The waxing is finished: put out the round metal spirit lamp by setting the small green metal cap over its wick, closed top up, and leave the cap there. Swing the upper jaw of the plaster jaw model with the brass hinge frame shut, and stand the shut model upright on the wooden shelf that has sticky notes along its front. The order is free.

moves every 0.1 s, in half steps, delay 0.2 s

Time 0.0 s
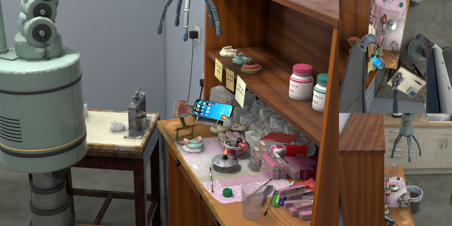C523 R515603666500600500413500548182t500400692i595469692m559581692r441581692l405469692e466511656

hold
R502506493500504500500t500506500i494502500m497495500r503495500l506502500
R505516479502508499500t500512500i489504500m493491500r507491500l511504500
R508532458504518499500t500511500i489504500m493491500r507491500l511504500
R511546440503526497500t500508500i490503500m494491500r506491500l510503500
R514558426505532496500t500506500i490503500m494491500r506491500l510503500
R516562419505536496500t500505500i490503500m494491500r506491500l510503500
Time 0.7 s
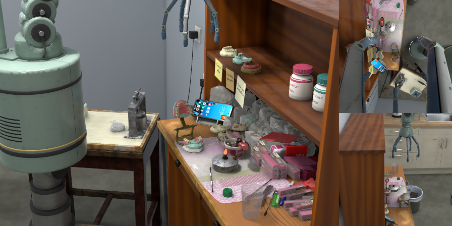C523 R517610658501600502419500559161t500413692i582473692m551570692r449570692l418473692e468514649

R518564414504536494500t500506500i490503500m494491500r506491500l510503500
R516564414504536494500t500507500i490503500m494491500r506491500l510503500
R515564417504536494500t500508500i490503500m494491500r506491500l511503500
R514566415504536494500t500508500i489503500m493491500r507491500l511503500
R515568417504538494500t500509500i489503500m493491500r507491500l511503500
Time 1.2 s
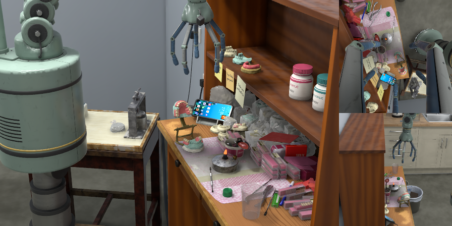C523 R522627636505600506443498582130t500424692i566479692m540555692r460555692l435479692e471525632

R515566417505538496500t500509500i489504500m493491500r507491500l511504500
R517566416502536495500t500509500i489504500m493491500r507491500l511504500
R519566416502536495500t500509500i489504500m493490500r507490500l511504500
R517564416504538494500t500510500i489504500m493490500r507490500l511504500
R515568417502538495500t500510500i488504500m493490500r507490500l512504500
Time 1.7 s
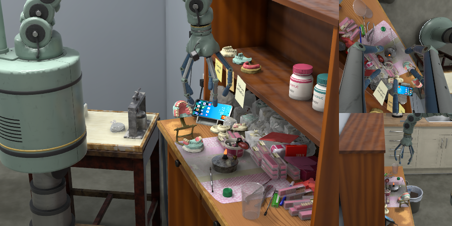C523 R527644613511599508474495596096t500439692i548484692m530541692r470541692l452484692e475539618

R518568418502536493500t500511500i488504500m493490500r507490500l512504500
R515570421502536495500t500512500i488504500m493490500r507490500l512504500
R517572427500534496500t500512500i495502500m497495500r503495500l506502500
R519576437500528496500t500512500i495502500m497495500r503495500l506502500
R518580452500522496500t500513500i496501500r502497500
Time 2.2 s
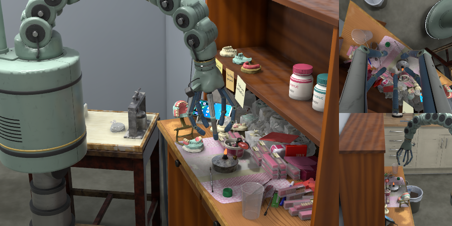C523 R532663592517598508506491599059t500457692i531490692m519526692r481526692l469490692e481559610

R520580464499518496500t500503499i495502499m497496499r503496499l505501499
R518580480499512496500t500506498i489504497m493491497r507491497l510503497
R517578489499508496500t500501500i499500500m499499500r500499500l501500500
R516564496t500506499i496501499m498497499r503497499l504501499
R511552502t500500501i505498502m503505502r497505502l495498502
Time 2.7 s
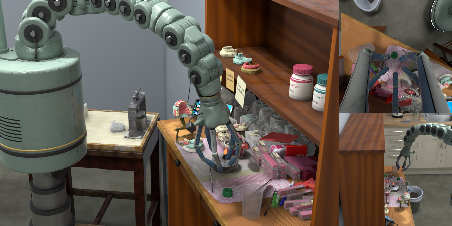C523 R536684583519598507520489597039t500469691i522493690m514519690r486519690l478493690e487580607

R508532505i501500500m501501500r499501500l499500500
R503514503t500500501i504499501m502503501r498503501l496499501
hold
hold
R500502500r499501500
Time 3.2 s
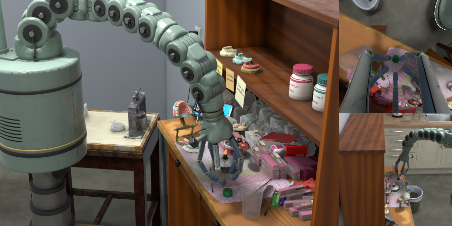C523 R538691583520598506521490597044t500471692i526491691m516522691r484522691l474492691e489586607

R500514500
R503528501
R505538502
R507540502
R507536502
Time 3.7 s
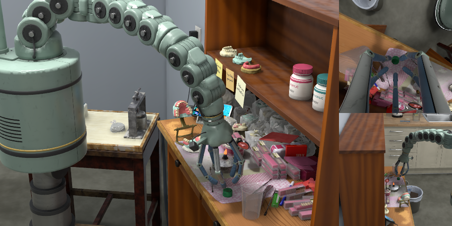C523 R539696584520598506521489597045t500471692i527491691m516523691r483523691l473491691e489591607

R506530500
R505526502e503514492
R503526503e505508490
R502516499
hold
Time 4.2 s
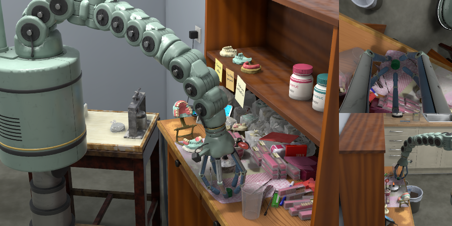C523 R541704584520598506521490597045t500471692i527491691m516523691r483523691l473491691e491598606

R500502500i505499502
hold
Rt500503500i501500502m498498500r502498500l503501500
Rt500505500i499500502m497496500r503496500l505502500
Rt500505500i498501501
Rt500505500i497501501m497496500r503496500l505502500
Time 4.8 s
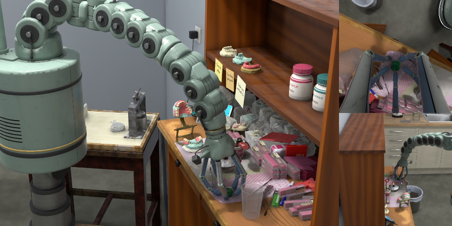C523 R540705584520598506521490597042t500473692i523492690m516522691r484522691l475492691e491598605

Rt500505500i497501501m497496500r503496500l505502500
Rt500505500i497501501m497496500r503496500l505502500
Rt500505500i497501501m497496500r503496500l505502500
Rt500505500i497501501m500499500r500499500l501500500
Rt500502500i502499501
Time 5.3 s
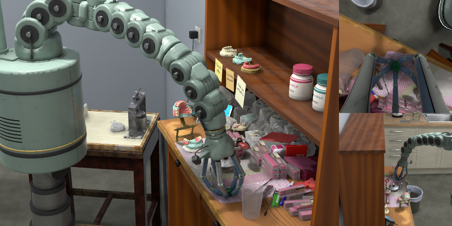C523 R540705584520598506521490597027t500481691i518494691m512516692r488517692l481494692e491598605

Rt500504498i495502498m495493497r505494497l508503497
Rt500508497i490503496m491488495r509487495l515505495
Rt500511495i485505494m488484493r511484493l518506493
R500498500m489485493
R501488504i486505495
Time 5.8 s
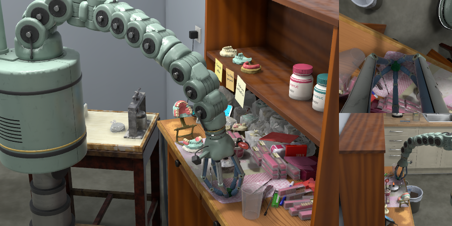C523 R540705584520598506521490597024t500484691i517495690m511515692r489516691l483494692e491598605

R501472508
R501448513
R502430521
R503426542
R504432561
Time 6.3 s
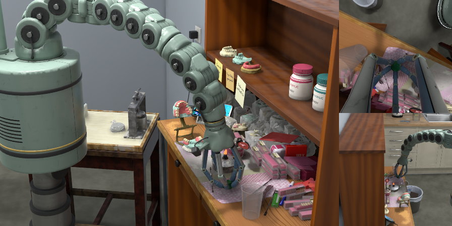C523 R540695587521598506521490597024t500484691i517495690m511515691r489516691l483494692e490587607

R505454580
R506476592
R507492596
R503498597
R506502588
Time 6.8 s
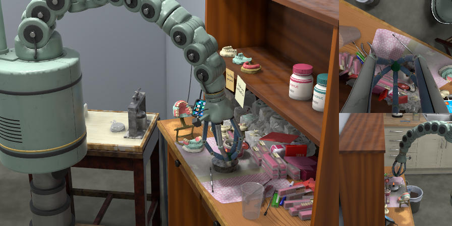C523 R541685608520598506521490597024t500484691i517495690m511515691r489516691l483494692e490572619

R502512578
R504516554
R502516532
R499512515i487506495m489486493l516507493
Ri487506495m489486493l516507493
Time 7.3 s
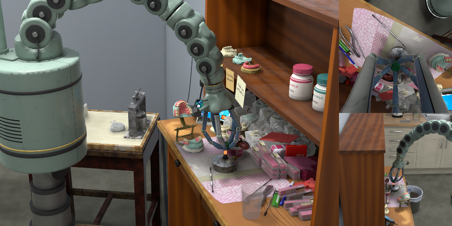C523 R542688626520598506521490597024t500484691i517495690m511515691r489516691l483494692e493571630

Ri487506495m489486493l516507493
Ri487506495m489486494l516507494
R500502500i487506495m489486494l516507494
R500510500i487506495m489486494l516507494
R500518500i487506495m489486493r511486493l516507493
R500524500i487506495m488486493r511486493l516507493
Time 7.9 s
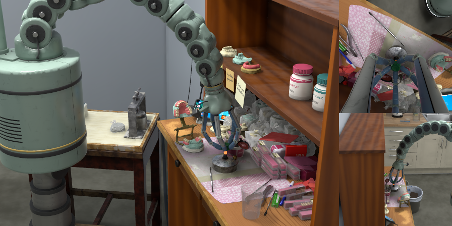C523 R542689626520598506521490597024t500484691i517495690m511515692r489516691l483494691e493573630

R499522498i487506495m488486493r511486493l516507493
R500520500i487506495m489486494r511486494l516507494
R502518499i487506495m489486494r511487494l516507494
R502516499i487506495m488486494r511487494l516507494
R500514500i487506495m488486493r511486494l516507494
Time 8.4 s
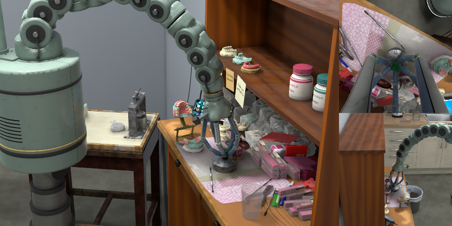C523 R542695626520598506521490597024t500484691i517495690m511515692r489515691l483495691e494578631

Ri487506495m488486493r511486494l516507494
Ri487506495m488486493r511486494l516507494
Rt500509497i487506495m488486493r511486493l516508493
Ri487506495m488486493r512486493l516508493
Rt500507497i490505496m491490495r509489495l512506495
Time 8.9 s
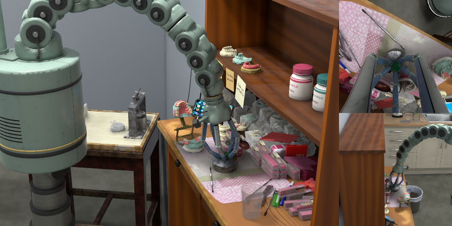C523 R542697626520598506521490597024t500484691i517495690m511515692r489515691l483494692e494579631

Rt500503499i497502499m497496499r503496499l504502499
R500502500t500499500i501500500m500501500r500501500l499500500
Rt500499500i501500500m501501500r499501500l499500500
Rt500498500i502499500m501501500r499501500l498499500
Rt500498500i502499500m501502500r499502500l498499500
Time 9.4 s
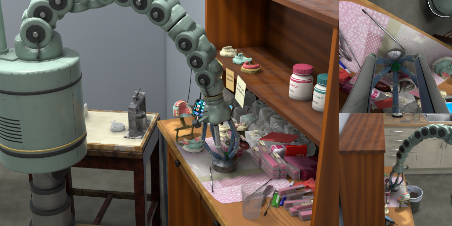C523 R542697626520598506521490597028t500482691i518494691m512517692r487517692l481494692e494579631

Rt500494500i505498500m503504500r497504500l494498500
Rt500494500i505498500
Rt500495500
Ri502499501
R500498500
R497486499t500499500
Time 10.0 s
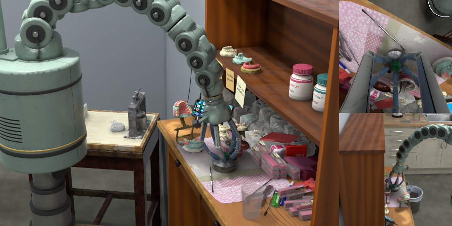C523 R542697626520598506521490597039t500475691i524492691m515521692r485521692l475492692e494579631

R493470498m500500499
R487452501500498500500
R481440505499492503500
R467430515498482507500
R458420525499474509500
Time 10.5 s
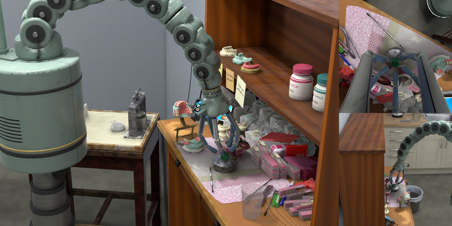C523 R539686627519598506517491598040t500474691i525492692m515521691r484521692l475492692e491570629

R451422538500468511500
R452426549498466511500
R454442563499466513500
R458458574499464513500
R463472587498464511500
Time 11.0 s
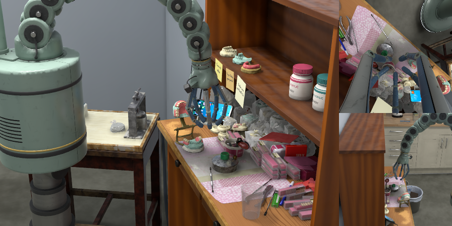C523 R527668638511599507492493599040t500474691i525492692m515521691r484521692l475492692e485550632

R463482594498464511500
R467486592498466511500
R472486584500470511500
R482490565499478509500
R489494543500484506500
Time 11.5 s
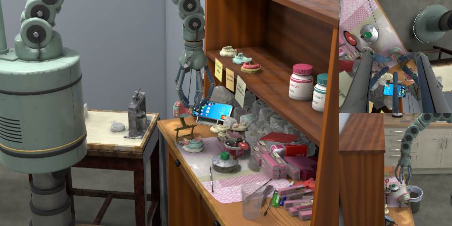C523 R517663661500600506462494592040t500474691i525492692m515521691r484521692l475492692e484544649

R493496522
hold
R498500501
hold
R499500503t500497500i503499500m502503500r498502499l497499499
R492500514t500492500i508497500m505507500r495507499l492497499
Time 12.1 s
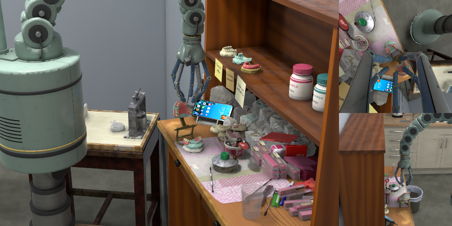C523 R515662667497600506456493590040t500474691i525492692m515521691r484521692l475492692e484543654

R486502529t500488500i512496500m508510500r493510500l488496500
R479504547
R474508555500498500500
R475522551
R479538540
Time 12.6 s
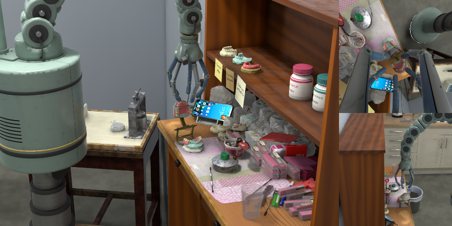C523 R511663674497600506456493590064t500462691i536488692m522531691r478531692l463488692e483543661

R490552523
R497558508
R500560500
R500556496502500499500
R506530489504500500500
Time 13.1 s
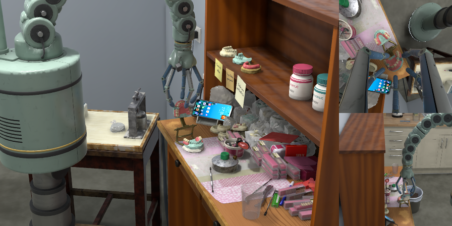C523 R508675681496600506455493589065t500461691i537488692m523532691r477531692l463488692e486553666

R509504479508500503500
R510490475513500506500l502501500
R511488472516500507500
R516488468519500510500
R517492466521500511500e517522444
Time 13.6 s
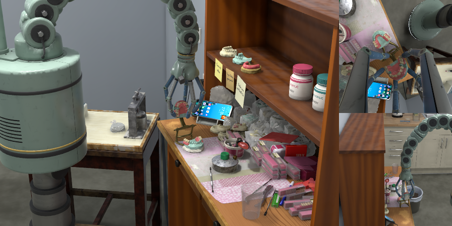C523 R510679677493599514456485588067t500461691i538488692m523532691r476533692l462488692e488557656

R520496462523500510500e518528446
R519498460521500509500r501498499e512538459
R520502462516500507500e510538470
R519506465508500503500
R516516468503500501500
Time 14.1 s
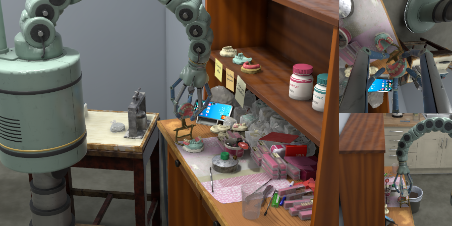C523 R514677669484593532458464583066t500461691i538488692m523532691r477532691l463488692e492566643

R510526477r500501500
R510532481
R506538487
R503536492
R502532493l501500499
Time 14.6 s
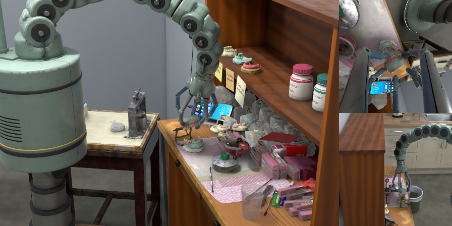C523 R517683662482592535459461582066t500461691i538488692m523532691r477532691l462488692e495575642

R502526493
R504522494
R504520494
R503520492
R503518490l501500500
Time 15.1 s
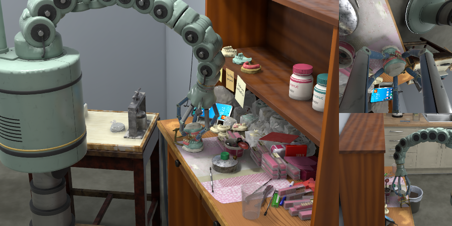C523 R518690660482592535458461582066t500460691i538488692m523532691r477532691l462488691e496582642

R503516490
R502510495
Rr501498501
hold
Rr502497501
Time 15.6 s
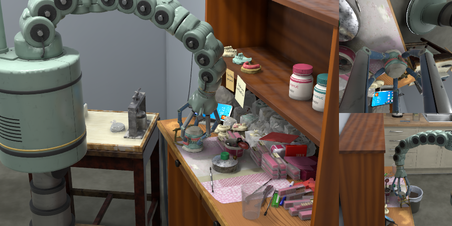C523 R519694659482592536458460582068t500461691i538488692m523532691r475534690l463488691e497585641

Rt500496500i503499500m502502500r500500501l496499500
R503506501498498501500t500491500i509497500m506508500r496505501l491497500
R503506503498494501500t500491500m506508500r495507501
R504506505497492499500m504505500r495507501
R505504507497490499500m501501500
R504506505498490501500r500500499
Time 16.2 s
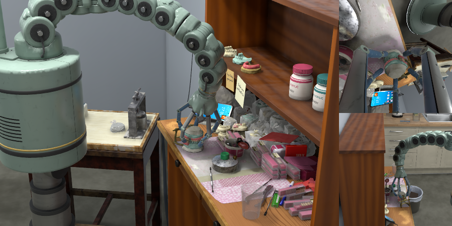C523 R519694659481592535456460581084t500452691i545485692m529539691r472539692l455485691e498586642

R503510503498492501500r501499500
R498518501500496500500
R498526501
R500530500
R501526502
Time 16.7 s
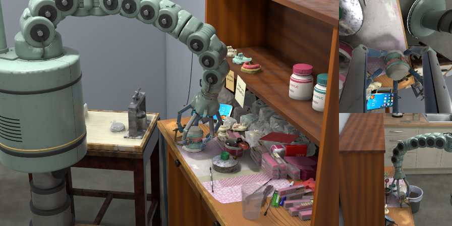C523 R519698660479592533451461578086t500451691i546485692m529540691r471540692l454485691e499591644

R501514502
hold
Rt500498501
R500504500
Rt500501501i497501500m498498500r502498500l502501500
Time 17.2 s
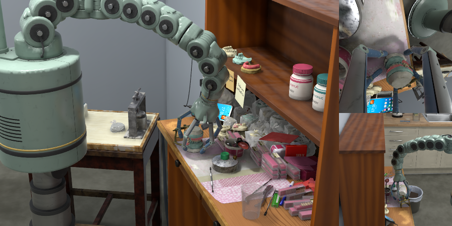C523 R519701660479592533451461578084t500453691i546485692m529540691r471540692l454485691e499593644

Rt500504501i495502500m497496501r503496500l504501501
Rr503496500l504501501
Rt500505500i495502500m497496500r503496500l505501500
Rt500500499i495502500m497495500r503496500l505502500
Rt500499500i495502500m497495500r503495500l505502500
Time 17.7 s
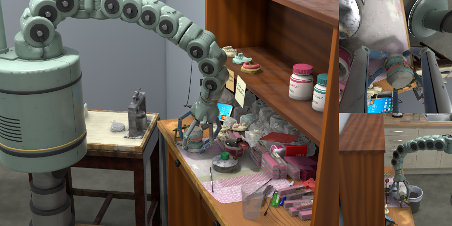C523 R520702660479592533451461578075t500457692i541487692m526536692r474535692l458486692e499594644

Rt500499500i495502500m497496500r503495500l505502500
Ri495502500m497495500r503495500l505502500
Ri495502500m497495500r503495500l505502500
Ri495502500m497495500r504495500l505502500
Ri499500499m496495499r500499499l501500499
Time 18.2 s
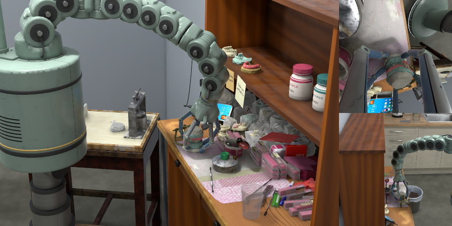C523 R519702660479592533451461578065t500457691i534489692m521530692r479529692l466489692e499594644

Rt500507499i489504497m493490497r507490497l511504497
Rt500525494i466511487m479472487r521471487l534511487
Rt500541487i447517475m468456475r533455475l553517475
R500500500t500544484i441519469m466454471r535451470l559519469
R500494500l557519469
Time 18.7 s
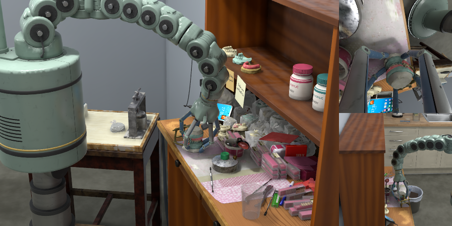C523 R519702660479592533451461578052t500463690i533489691m517523690r482525690l468490691e499593644

R500482500m469457473r533454471l557518470
R502466499500508500500
R501454497500516500500
R499438496502524499500
R498430494503530501500
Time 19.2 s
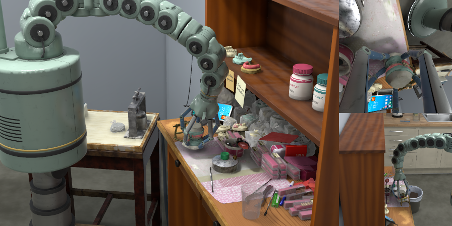C523 R520696660482592534455462581051t500462690i533489691m516522690r482525690l468490691e498587643

R499428496503534501500
R502436489501536502500i441518470m471458474r532454472l557517470
R501442485501536502500i441518470m471459474r532454472l558517470
R502446482501536502500i441517470m471459474r532454472l558517470
R504448481503536501500i441517469m471459474r532454472l558517470
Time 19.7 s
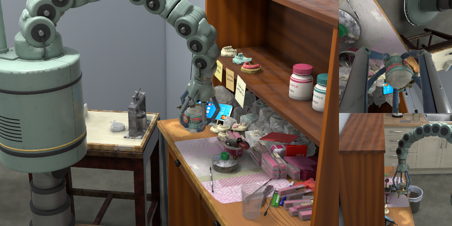C523 R520679658494592538482461590051t500462690i533489691m516521690r482524690l468490691e489569634

R500450483503536501500i441517469m471459474r531454472l558516470
R504448481501536502500i440517469m472459474r531454472l558516470e468448457
R502448482503534501500i440517469m472459474r531454472l558516470
R500448478503534501500t500541484i440516469m472459474r531454472l558516470
R502446482502536499500i440516469m472459474r531454472l558516470
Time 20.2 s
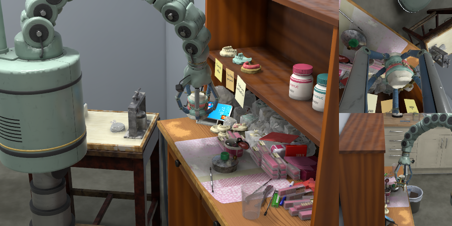C523 R522666653507592539513461591050t500462690i533489691m515521690r482524690l468490691e480556623

R500450483501536502500i440516469m472459474r531454472l558515470
R502448484503536501500i440516469m473459475r531454472l558515470
R501450485503536501500i440515469m473459475r530454472l558515470
R504448483502536499500i440515469m473459475r530454472l558515470
R502448484502536499500i440515469m473459475r530454472l558515470
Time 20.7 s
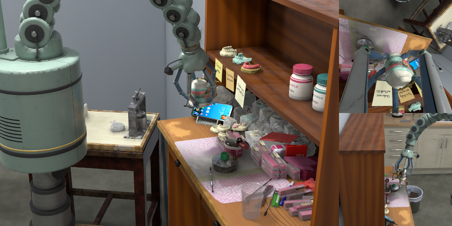C523 R523652649520592535543460581050t500462690i533489691m515521690r482524690l468490691e470543617

R502448484502536499500i440515469m473459475r530454472l558514470
R502446484502536499500i440515469m473459475r530454472l559514469
R501450487503536501500i440515469m474459475r530454472l559514469
R507450484503536501500i440515469m474459475r529454473l559514469
R512452482502536499500i440515469m474459475r529454473l559514469
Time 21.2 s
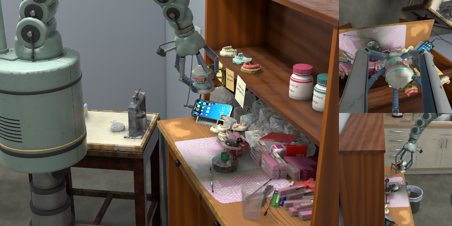C523 R525639644531591527568459561050t500462690i533489691m515521690r482524690l468490691e463530619

R530460484500536500500i440514469m474459476r529454473l559514469
R552466484501534502500i440514469m474459476r529454473l559514469
R579480487503530501500i439514469m474459476r529454473l559514469
R596492487501524497500i439514469m475459476r529454473l559514469
R591502491499518498500i439514469m475460476r529455473l559513469
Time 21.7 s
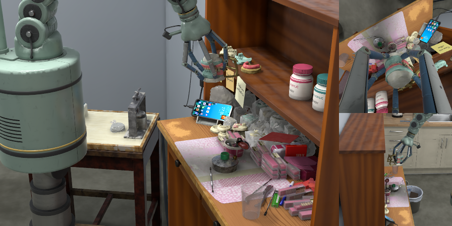C523 R536629639537591517584459536050t500462690i533489691m515521690r482524690l468490691e466524626

R574506493499512498500i439514469m475460476r528455473l559513469
R554502494499508496500i439514469m475460477r528455474l559513469
R535502495499506496500i439514469m475460477r528455474l560513469
R517498500i439513469m475460477r528455474l560513469
R506498500i439513469m475460477r528455474l560513469
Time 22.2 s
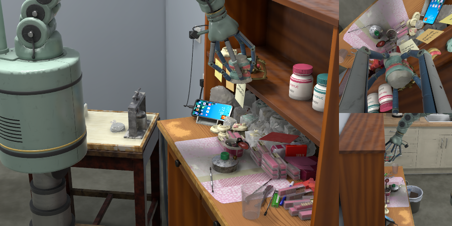C523 R554630637539591512587459527050t500462690i533489691m515521690r482524690l468490691e479531632

Ri439513469m476460477r528455474l560513469
Ri439513469m476460477r528455474l560513469
R500498500i439513470m476460478r527455475l560513469
R512500504i439513469m476460478r527455475l560513469
R526500507i439513469m476460478r527455475l560512469
R541504512i439513469m476460478r527455475l560512469
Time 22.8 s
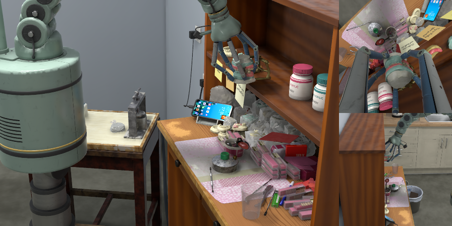C523 R555630637540591512587458527050t500462690i533489691m515521690r482524690l468490691e480532632

R548504514i439513469m477461478r527455475l560512469
R553502516i439512469m477461478r527455475l560512469
R551506517i439512469m477461478r526455475l561512468
R539508513i439512469m477461478r526455475l561512468
R527510509i439512469m477461478r526456475l561512468
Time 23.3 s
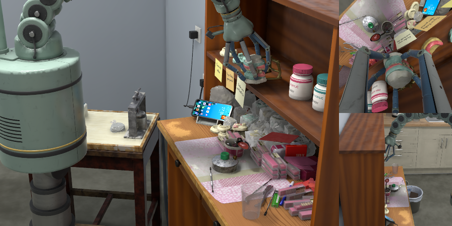C523 R568631641539591512587459527050t500462690i533489691m515521690r482524690l468490691e490540637

R515510505i439512469m477461478r526456475l561512468
R507508502i439512469m478461479r526456476l561512468
R500506500i439512469m478461479r526456476l561512468
Ri439512469m478461479r526456476l561512468
Ri439511469m478461479r525456476l561511468
